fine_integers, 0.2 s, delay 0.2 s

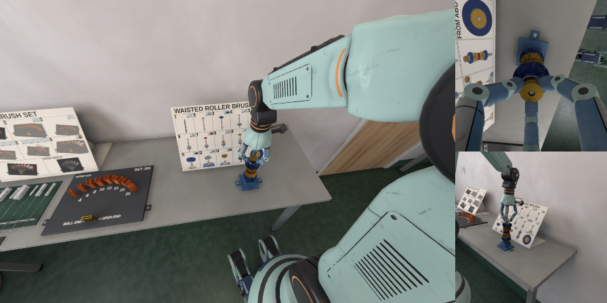R 340 -29 186, -1 0 -100, -84 54 0, 24, tips 0 -19 146, 18 10 146, -17 11 146. Base. Camera 49 183 634, 60 -22 -77, -35 -94 0
34038,-2887,18602,15058,-27504,-34,2381,0,-1905,14603,1781,964,14599,-1747,1057,14608,0,0,0

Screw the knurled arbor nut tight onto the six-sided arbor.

34004,-2902,18623,1747,-31271,7,935,0,-712,14081,205,93,13781,-141,85,13736,5,2,0
